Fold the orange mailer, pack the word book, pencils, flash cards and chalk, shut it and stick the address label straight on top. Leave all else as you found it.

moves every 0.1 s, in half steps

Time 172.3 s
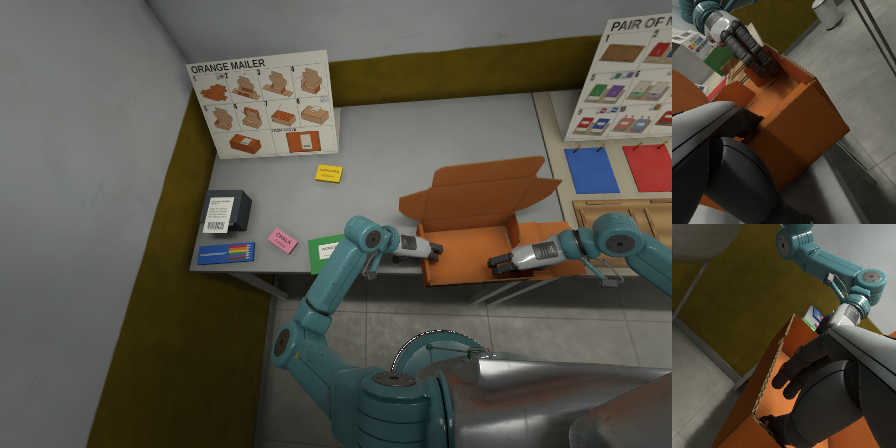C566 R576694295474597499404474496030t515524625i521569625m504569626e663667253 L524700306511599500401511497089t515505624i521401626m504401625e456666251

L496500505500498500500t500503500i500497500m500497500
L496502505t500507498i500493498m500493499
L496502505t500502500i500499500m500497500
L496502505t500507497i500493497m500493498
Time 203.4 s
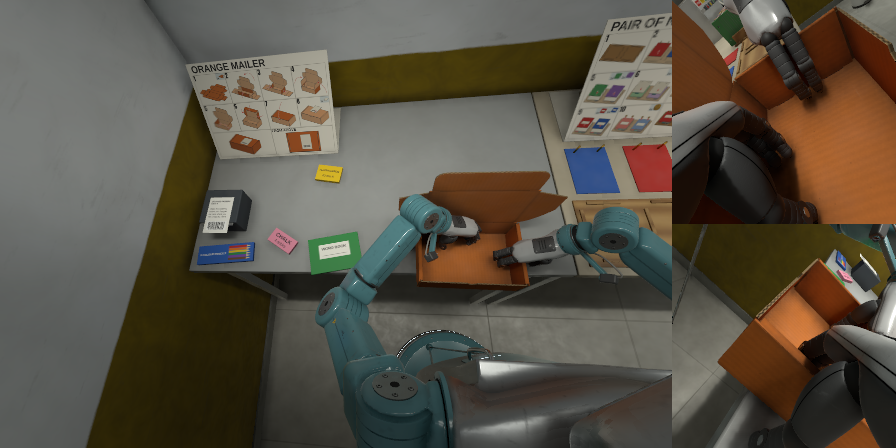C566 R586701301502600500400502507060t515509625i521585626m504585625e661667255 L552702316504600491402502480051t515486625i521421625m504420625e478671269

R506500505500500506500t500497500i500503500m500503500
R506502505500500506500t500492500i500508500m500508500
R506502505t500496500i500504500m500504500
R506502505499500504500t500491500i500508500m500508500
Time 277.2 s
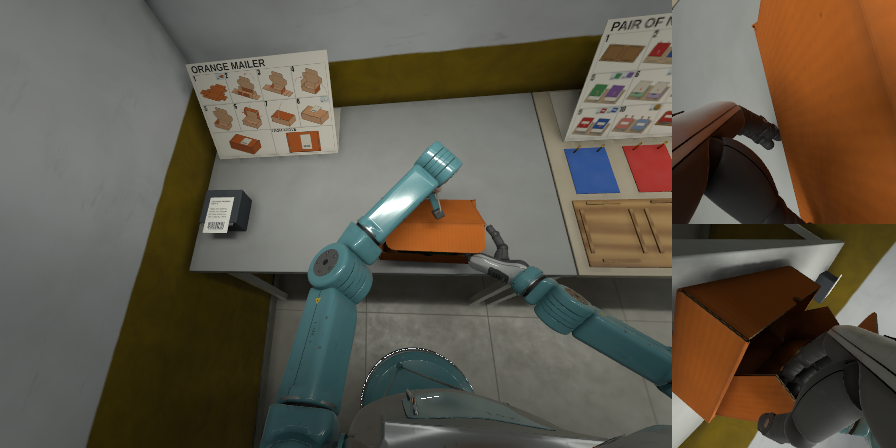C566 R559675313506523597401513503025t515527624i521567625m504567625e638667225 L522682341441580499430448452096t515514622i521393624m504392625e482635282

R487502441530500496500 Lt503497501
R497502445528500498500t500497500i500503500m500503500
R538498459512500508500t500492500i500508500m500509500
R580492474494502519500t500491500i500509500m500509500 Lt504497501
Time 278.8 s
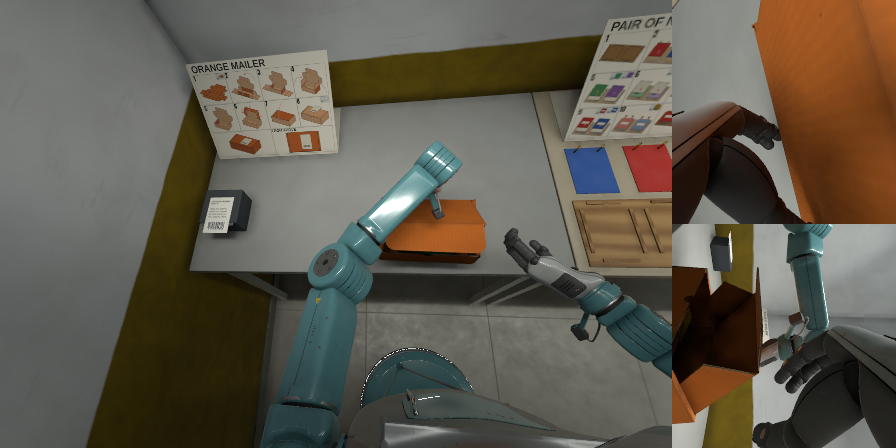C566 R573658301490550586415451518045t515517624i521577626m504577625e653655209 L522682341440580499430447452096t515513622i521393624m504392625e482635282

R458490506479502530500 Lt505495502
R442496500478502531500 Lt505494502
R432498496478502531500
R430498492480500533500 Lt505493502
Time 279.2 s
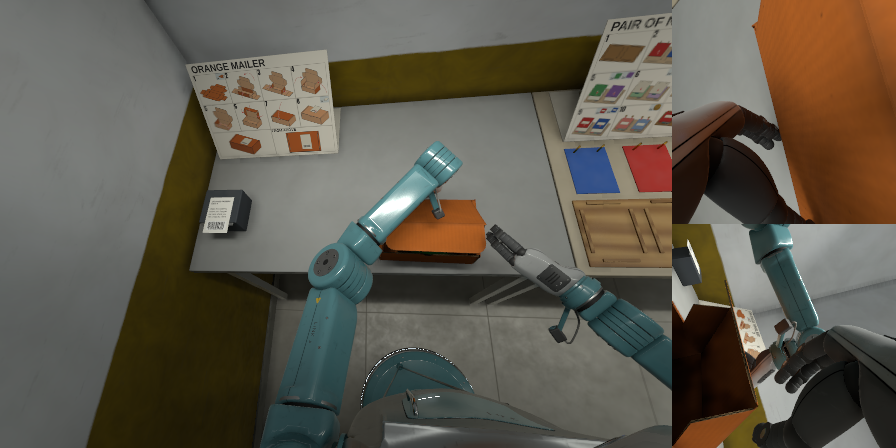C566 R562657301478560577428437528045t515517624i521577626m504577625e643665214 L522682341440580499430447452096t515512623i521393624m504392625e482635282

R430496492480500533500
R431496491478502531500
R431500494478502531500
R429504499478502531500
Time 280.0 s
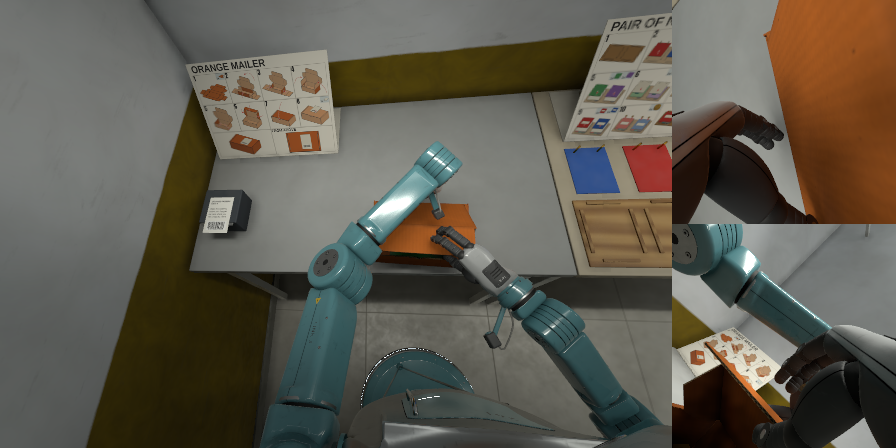C566 R534657299452564560459424550045t515517624i521577626m504577625e610683215 L522682341441580499430448452096t517508624i521393624m504392625e482635282

Lt502497501
hold
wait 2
Lt502498500
hold
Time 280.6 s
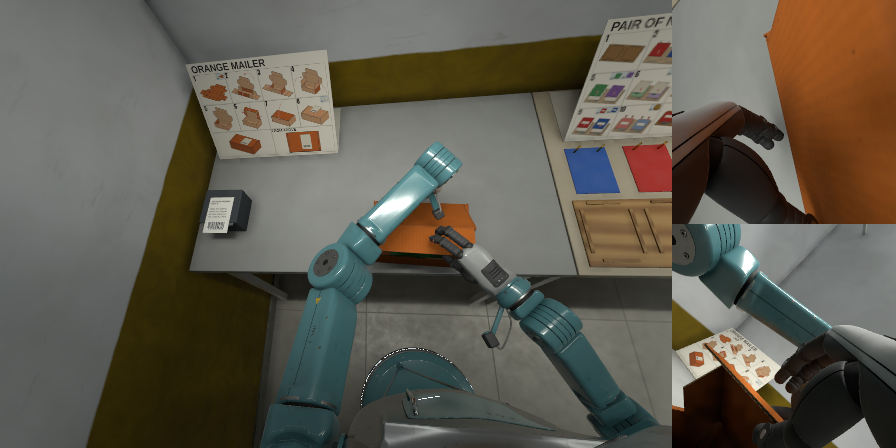C566 R533657299452564560460423550045t515517624i521577626m504577625e609683215 L522682341441580499430448452096t517508624i521393624m504392625e482635282

Lt501499500
hold
Lt501498500
hold
Lt501497501
Lt501497501
Lt501497501
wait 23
Lt502498500
hold
hold
hold
Lt502499500
hold
hold
Lt503499500
Lt503500500
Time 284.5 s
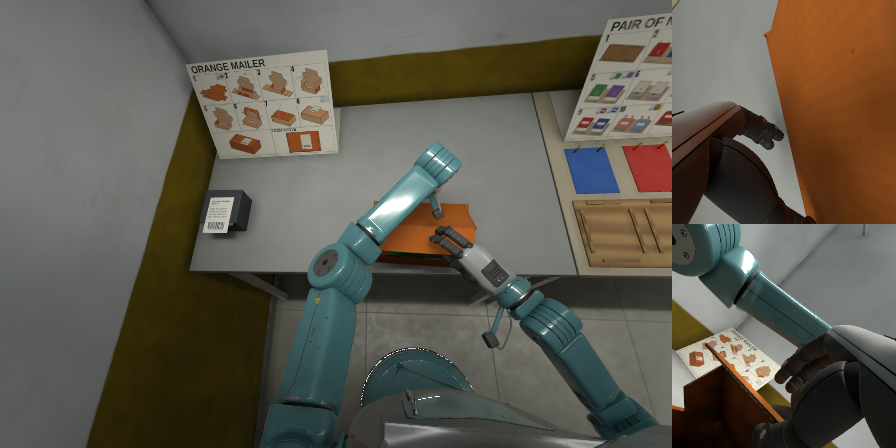C566 R533657299452564560460423550045t515517624i521577626m504577625e610683215 L522682341441580499430448452096t516506624i521393624m504392625e482636282

hold
hold
Lt503501500
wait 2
Lt502501500
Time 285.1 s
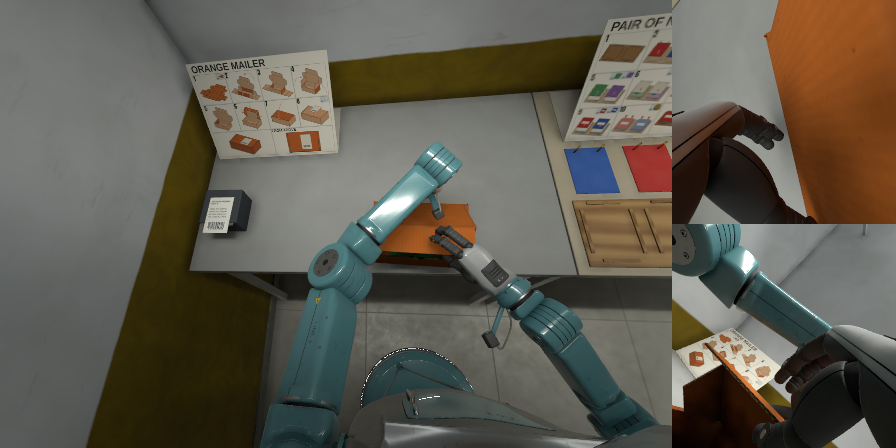C566 R533657299452564560460423550045t515517624i521577626m504577625e610683215 L522682341441581499430448452096t517507624i521393624m504392625e482636282

hold
Lt502501500
hold
hold
hold
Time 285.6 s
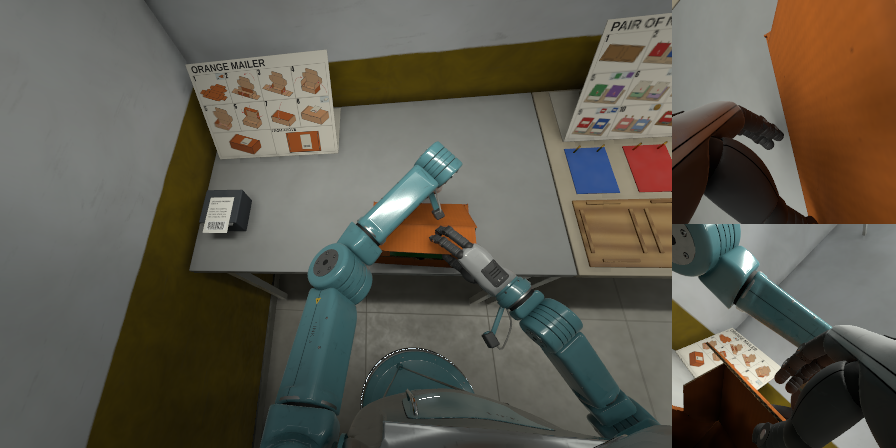C566 R533657299452564560460423550045t515517624i521577626m504577625e610683215 L522682341441581499430448452096t517508624i521393624m504392625e482636282

hold
hold
Lt502501499
hold
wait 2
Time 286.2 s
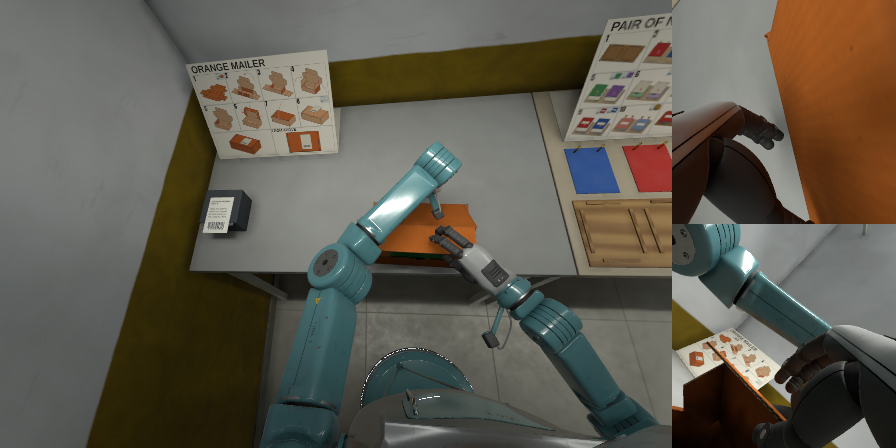C566 R533657299452564560460423550045t515517624i521577626m504577625e610683215 L522682341441581499430448452096t518509623i521393624m504392625e482636282

Lt502501500
R501500496 Lt502500500
R499500483500502500500 L501500496500502500500t501500500
R498504472 L502500491500506503500t501500500
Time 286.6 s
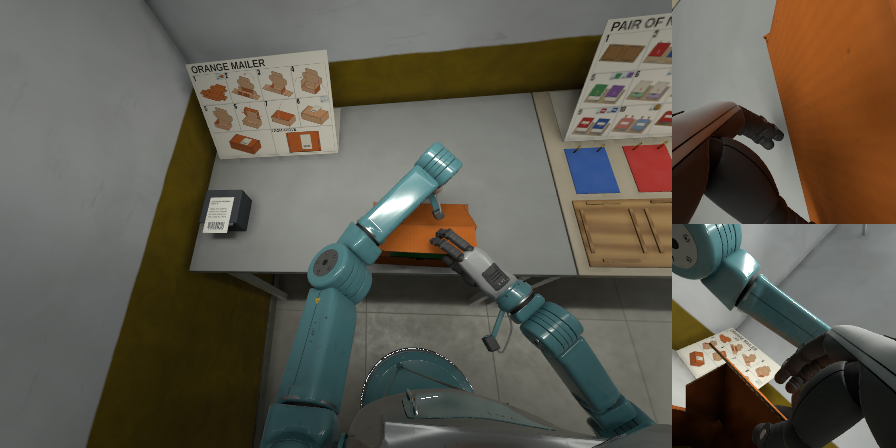C566 R533657297452564560460423550045t515517624i521577626m504577625e609683213 L522682340440580500429448453096t518509622i521393624m504392625e482636282

R498520477 L502498489500508503500
R499534489 L501498490500506503500
R500526497 L502500491500506503500
R498512499 L502502491500506503500
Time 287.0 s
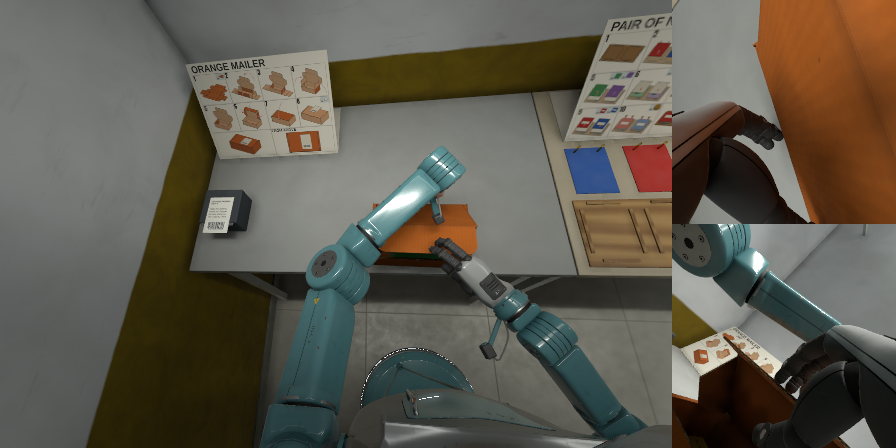C566 R533662295452564560460423550045t515517624i521577626m504577625e610684208 L522682338439579503428446456096t517509622i521393624m504392625e481637282

R498512499 Lt501500500
R500518497 L500500497
R501520498
R500520500
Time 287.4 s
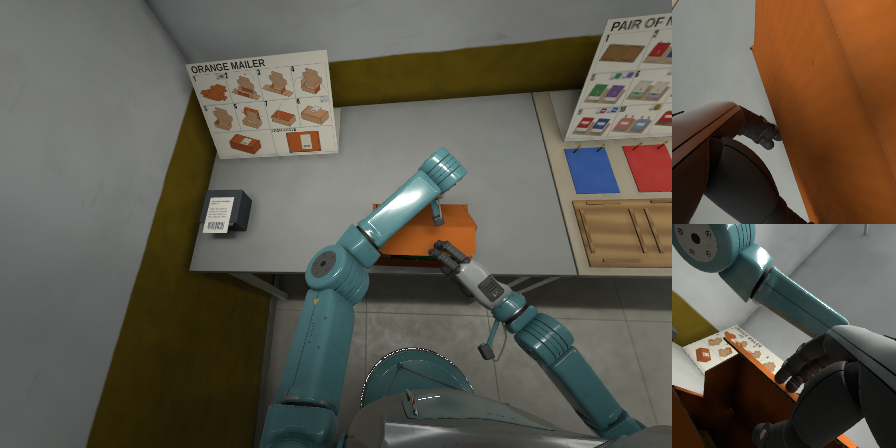C566 R533665294452564560460423550046t515517624i521577626m504578625e610684206 L522682338438579504428446457096t517509622i521393624m504392625e481637282

R499520502
R500518503
R500518503
R500518506m500498500
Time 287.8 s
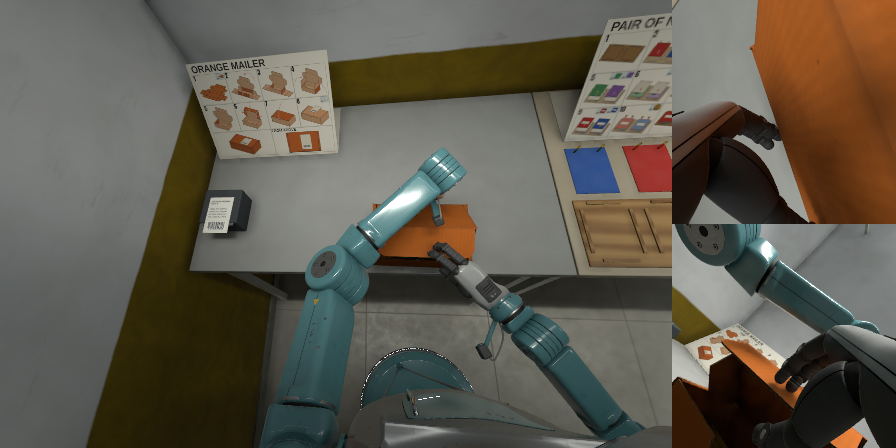C566 R533669295452564560460423550046t515517624i521577626m504578625e611683204 L522682338438579504428446457096t518509622i521393624m504392625e481637282

R499520507 Lt499502501
R501520508 Lt498504500
R501518508
R501518511m499499501
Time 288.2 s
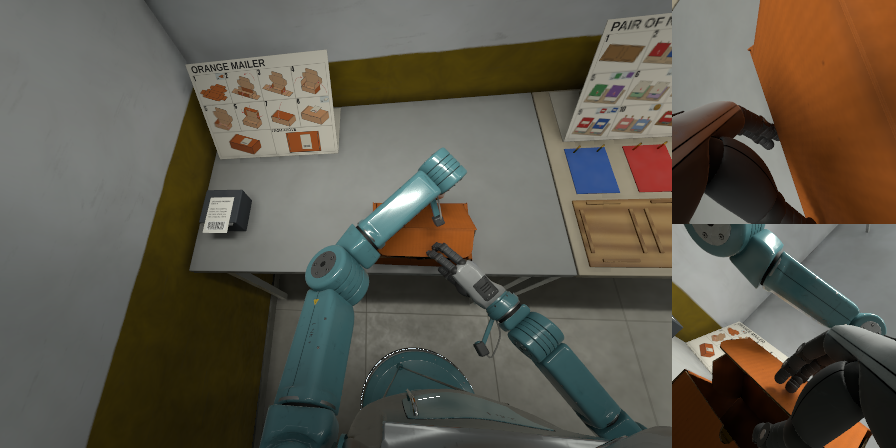C566 R533672296452564560461423550045t515517624i521577626m505577625e612683204 L522682338438579504428446457096t516513623i521393624m504392625e481637282

R501516511
R502518513m499499501 Lt499500500
R503516515
R503518515498502499500
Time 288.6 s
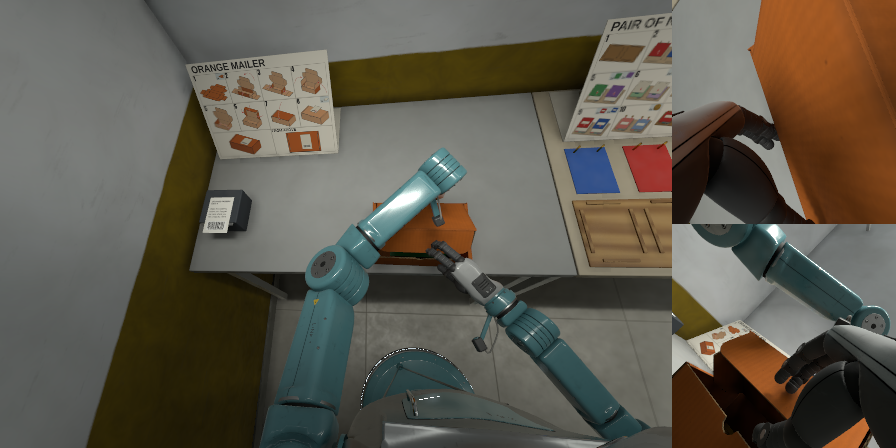C566 R533675298452564560460423550045t515517624i521577626m504577626e612683205 L522682338438579504428446457096t515513623i521393623m504392625e481637282

R501526511 L498502499500494494500i501500500
R502532507 L498504496502488489500
R500532503 L497506495503488487500
R500528497 L497506495503490487500
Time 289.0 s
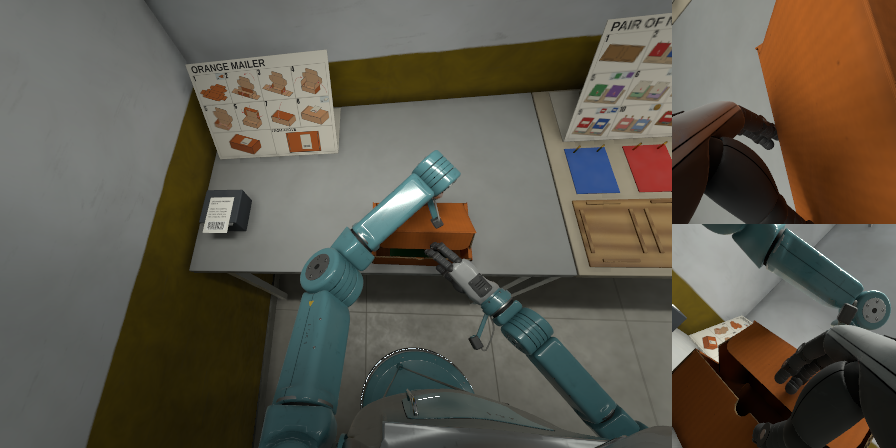C566 R534681299453564561461423550044t515517624i521577626m504576626e612683205 L522683337444583501428452451096t514514622i521392623m504392625e478639281

R500524494 L498506496503492487500t501500500
R500524494m500501500 L498506496503492487500t502500500
R500524497 L498508496505492485500
R500526497 L497508495505494485500t503500500
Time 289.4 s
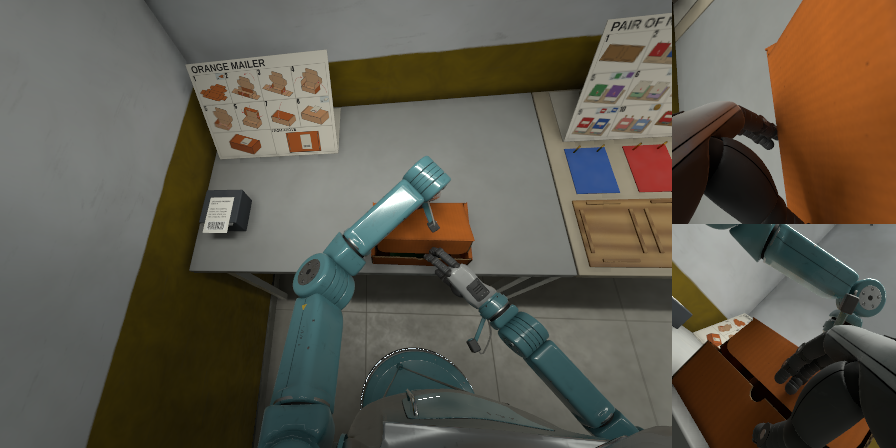C566 R533686297453564560461423551044t515517624i521577626m504575625e612683202 L522684336453588500426461445096t513515622i521392623m504392625e473643280

R500524500 L497510495505494485500
R500522500m499502500 L498510496506496487500t505499501
R500514500 L498510496505496488500
Rm499503500 L498508496504498493500t506498501
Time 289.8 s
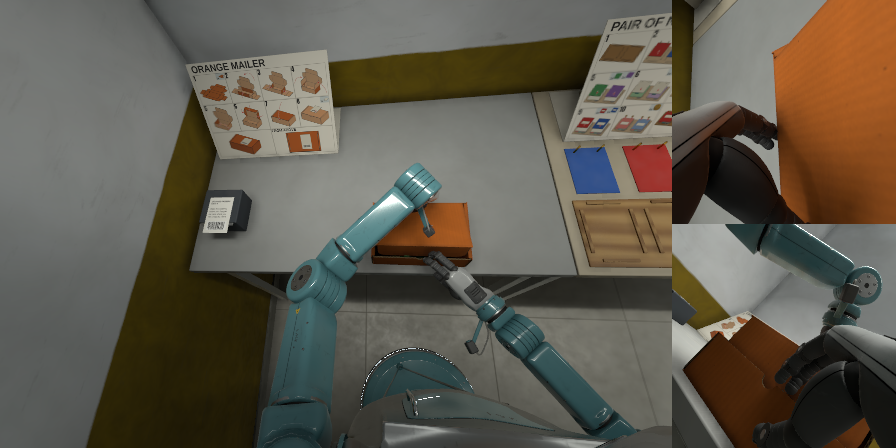C566 R533690297453564560460424551044t515517624i521577626m504575625e612683201 L522685335460592502425469442096t512515622i521392623m504392625e469646278

R500498503m499504501 L497508497502498494500
Lt507497501i500501500
Rm500505501 Lt508497501
Rm500506501 Lt509496502
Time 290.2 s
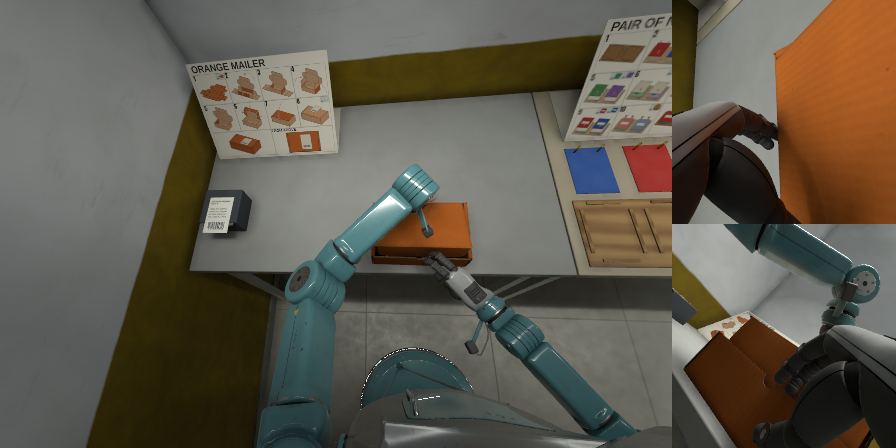C566 R533690296453565560460424551044t515517624i521577626m504575625e612683201 L522685335461592502425470441096t513515621i521393623m504392625e468647278

Li500499500
Ri500499500m499504501 Lt509496502
R500484494496502502500t500506500i500494500m500496501 Lt510496502
R501464480492504503500t500512500i500488500m500489501
R504448480485508505500i500488500m500489500 Li500501500
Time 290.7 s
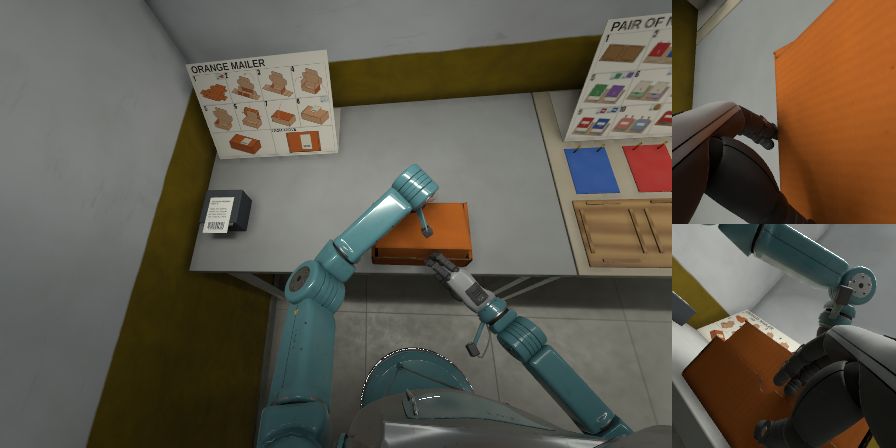C566 R534687295453566559462425554034t515522624i521571626m504571626e611683199 L522685335461592502425470441096t516515622i521392623m504392625e468647277

R506440487476514506500t500511500i500488500m500488500 Lt507495501
R507440498471516506500t500508500i500494500m500494500
R509446505469516508500t500503500i500495500m500496500e455510522
R508458518471516509500t500503500e468508546
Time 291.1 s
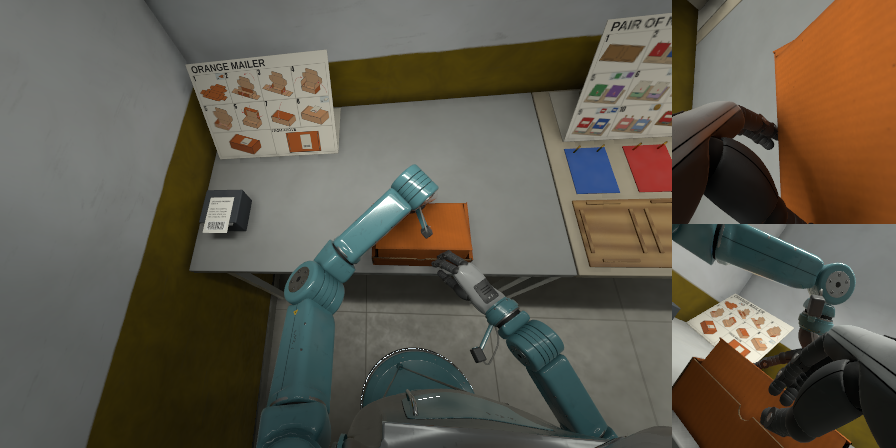C566 R535675293455574550472435571012t515533624i521560626m504560626e601685198 L522685335461592502425470441096t517514622i521393623m504392625e468647277

R505472531469516508500t500503499i500496499m500498499e470506562 Lt506495502
R503482539469516508500t501509497i500493497m500496498e470502572 Lt505495502
R503486542471516506500t500501500i500499500m500499500e476498577
R502488544471516506500i500503501m500501501e482494579 Lt504495501
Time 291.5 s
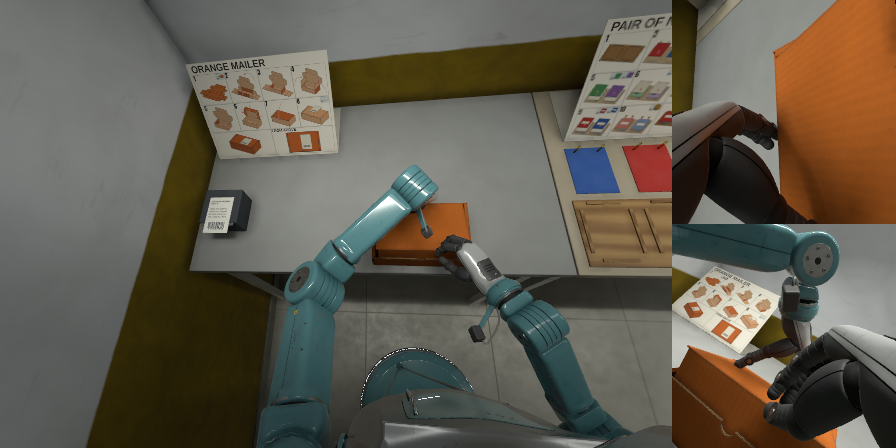C566 R536671300456581538484451586002t516538623i521555624m504557624e596686212 L522685335461592502425470441096t517514622i521393623m504392625e468647277

R502486544471516506500e483488581
R500486543469516508500e486482580 Lt503495501
R502488541469516508500e490478579 Lt503495502
R501508533479512506500e512482553
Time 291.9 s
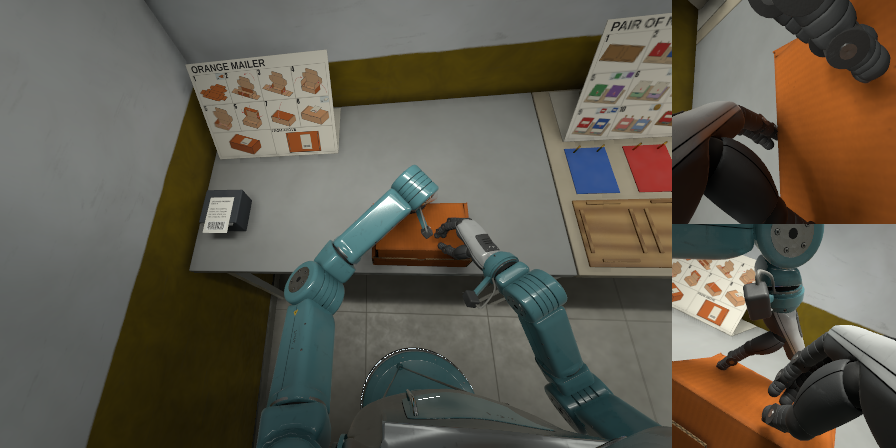C566 R536669307455585526496469595009t515535624i521559626m504558625e593682229 L522685335461592502425470441096t517513622i521393623m504392625e468647277

R501540517490506502500e544492517 Lt503495502
R502560501e556498493 Lt502495501
R501562496e551500484 Li500499500
R500554497e536502483 L496476505t498495502i500504502m500506501
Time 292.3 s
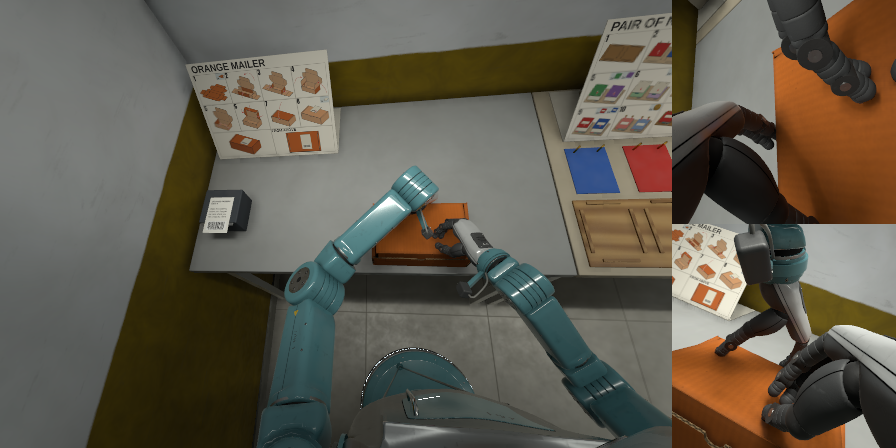C566 R536679310454586522500476597008t516536624i521559626m504558625e602681230 L522686335461592502425470441096t519509624i521392623m504392625e468648277

R500542497e519502484 L491432513503500500500t497492501i500499500m500512501
R501528498 L467416508507496495500t497488501i500499500
Rt499498501m500501500 L428434491515492489500t499488500i500498499m500512500
R509482505t499493501i500506500m500507500 L402454479519490484500t499490500m500512500e387516469
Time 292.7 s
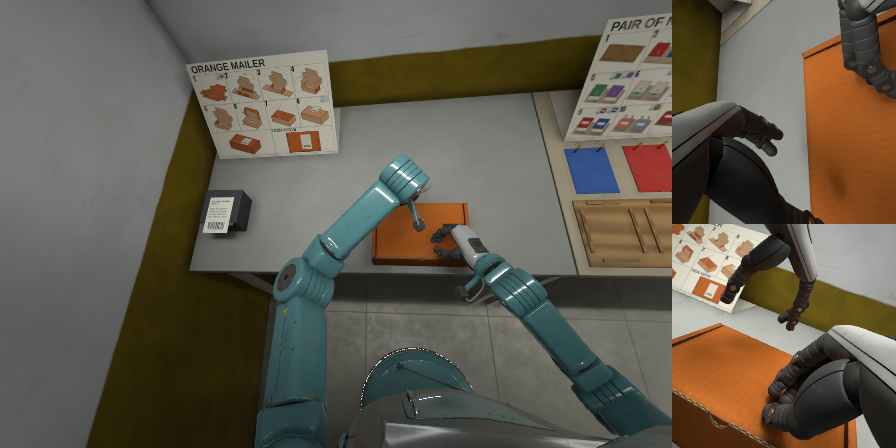C566 R537684310454586522500475597008t516536624i521559626m505559625e605681228 L515672336465593507426477437084t516498625i521392623m504405625e460645278

R522444514497502500500t499490501i500507500m499509500 L393462477519488484500t500490500m500512500
R547426528494502500500t499492500 L393468474519488484500t500487500m500512500
R577442540492502501500t500497499m500502500 L392474472522488484500t500487500m500512500
R593458549492502501500 L390482474523488483500t500488500m500512500
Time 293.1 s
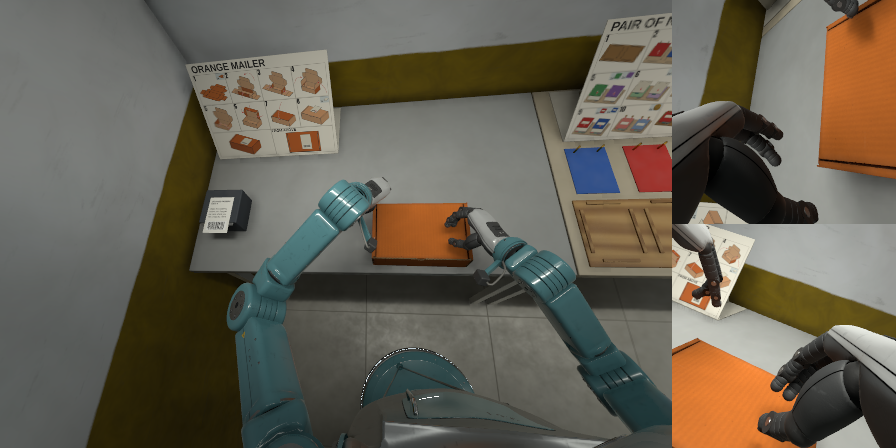C566 R546673315454587519501479598025t515527625i521566626m504567625e609677237 L492664331475595519430496429062t515484625i521392623m504421626e435648266

R596464551490502502500t501501500 L389490475523486480500t500490500m500512500
R574474537492502501500 L388498477525486480500t500491500m500505500
R535486517 L386504476525486480500t500498500m500506500
L393504477524486481500t500498500
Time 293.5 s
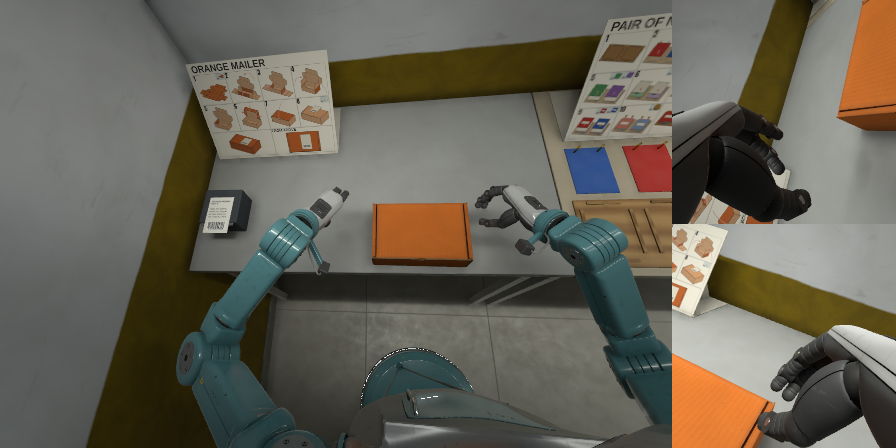C566 R561667322453587515503484599023t515528625i521566626m504566625e617671242 L469663326487593535438520424047t515473625i521392623m504431626e413647243

L403504477523486483500t500494498i500506502m500503499
L414506481522488484500t500500499i500502501m500502500e440436398
L422506483519490487500t500499500i500506502m500501500e457440415
L429504484516492487500i500509501e482478426
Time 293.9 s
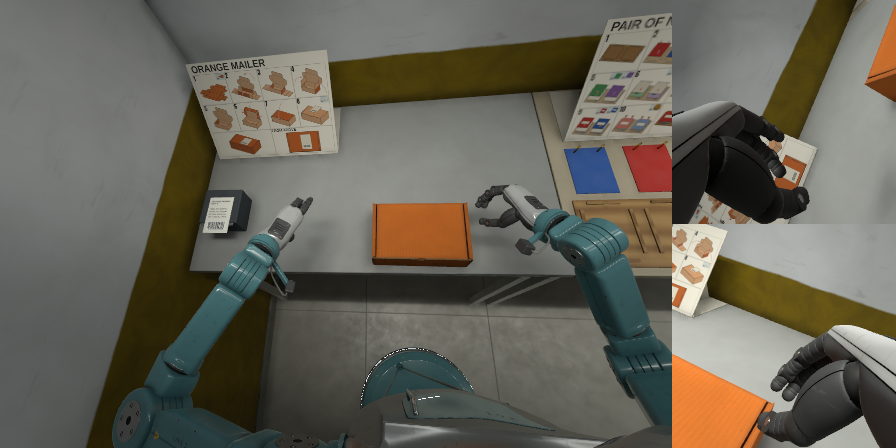C566 R561667322454587515503484599023t515528625i521566626m504566625e617672242 L450663323494587548448539424042t515472624i521395625m504435625e401636221

L429506484517492486500i500509501e503522423
L414510481520488483500i500511500e511532417
L396510476523486483500i500511500
L388510474526484483500i500511500
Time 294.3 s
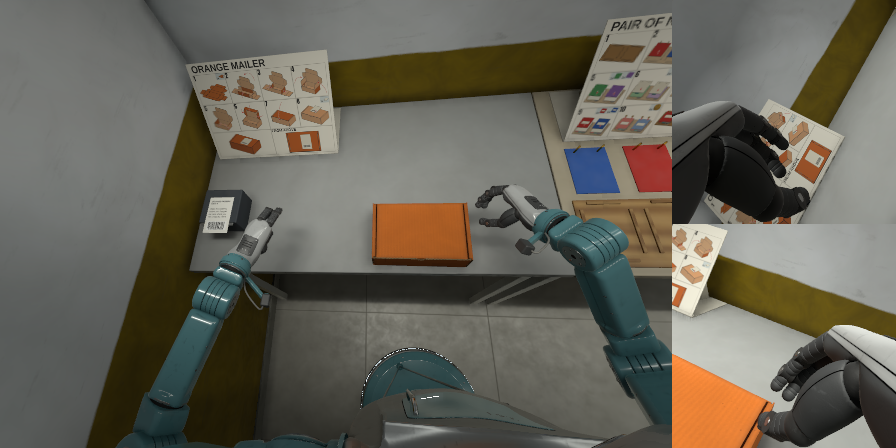C566 R561667322454587515503484599023t515528625i521566626m504566625e617672242 L436664320500581559458553426035t515471624i521408626m504435625e401639205

L385508474527484481500i500511500
L385508477527484478500i500511500e482426472
L388508477525484480500i500512500
L390510474527486481500i500512500e503500484
